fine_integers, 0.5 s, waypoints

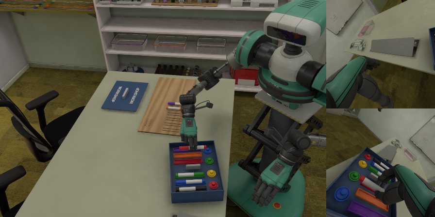R 520 -125 122, 10 13 -99, 62 77 17, 11, tips 15 34 124, 24 60 125, 6 61 125, -10 43 56, -22 41 51. L 552 294 246, 1 0 -100, -100 0 -1, 96, tips 15 12 123, 21 -106 124, 4 -106 125, -13 -107 122, -28 -104 102. Base. Camera 1216 642 1196, -45 -63 -63, -78 62 -6
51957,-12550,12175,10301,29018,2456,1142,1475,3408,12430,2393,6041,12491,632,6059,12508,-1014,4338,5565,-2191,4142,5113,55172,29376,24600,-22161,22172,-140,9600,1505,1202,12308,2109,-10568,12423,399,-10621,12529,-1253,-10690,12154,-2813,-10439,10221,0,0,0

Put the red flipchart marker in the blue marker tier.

55818,-11454,10119,9783,29012,3036,0,1662,4807,11950,2278,5376,12263,635,5405,12242,-1028,4369,5538,-2120,4052,5199,55166,29376,24593,-22166,22180,-146,9600,1505,1202,12307,2109,-10567,12423,399,-10621,12530,-1253,-10690,12154,-2813,-10439,10221,8,2,2
